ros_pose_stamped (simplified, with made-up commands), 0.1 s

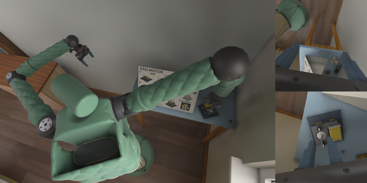R 28 -802 167, 0 0 -100, 100 -1 0, 26. L 621 11 383, -12 -17 -98, 82 -58 0, 90. Base. Camera -312 -313 1296, 49 1 -87, -24 -96 -15
right_pose: {position: {x: 0.0281, y: -0.8020, z: 0.1674}, orientation: {x: -0.710, y: -0.705, z: 0.002, w: 0.000}}
right_gripper: {position: 0.0257}
left_pose: {position: {x: 0.6213, y: 0.0105, z: 0.3832}, orientation: {x: 0.883, y: 0.458, z: -0.092, w: 0.049}}
left_gripper: {position: 0.0897}
base: {forward: 0.0000, left: 0.0000, turn_left: 0.000}

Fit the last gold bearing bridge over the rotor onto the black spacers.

right_pose: {position: {x: 0.0512, y: -0.8297, z: 0.1663}, orientation: {x: -0.706, y: -0.708, z: -0.002, w: 0.000}}
right_gripper: {position: 0.0657}
left_pose: {position: {x: 0.6221, y: 0.0087, z: 0.3829}, orientation: {x: 0.883, y: 0.458, z: -0.091, w: 0.048}}
base: {forward: 0.0000, left: 0.0000, turn_left: -0.001}
